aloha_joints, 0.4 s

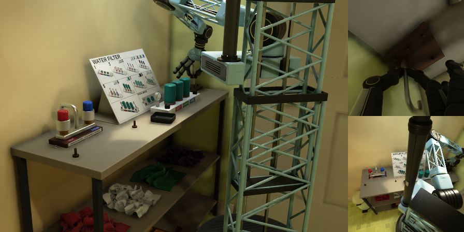R joints -46 74 -66 100 -87 -60 31, 805 61 938, 24 9 -97, -7 99 8, 3, tips 0 -16 175, 30 105 171, 0 10 177, -30 108 170. Torso joints 638. Camera -1373 762 1400, 92 -25 -30, -25 -97 3
[-0.798, 1.299, -1.157, 1.746, -1.512, -1.053, 0.538, 0.02, 0.000, -0.016, 0.175, 0.030, 0.105, 0.171, 0.000, 0.010, 0.177, -0.030, 0.108, 0.170, 0.638]

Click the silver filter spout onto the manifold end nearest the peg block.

[-0.797, 1.230, -1.159, 1.794, -1.567, -1.171, 0.018, 0.00, 0.000, 0.009, 0.162, 0.030, 0.096, 0.176, 0.000, -0.029, 0.153, -0.030, 0.101, 0.174, 0.638]
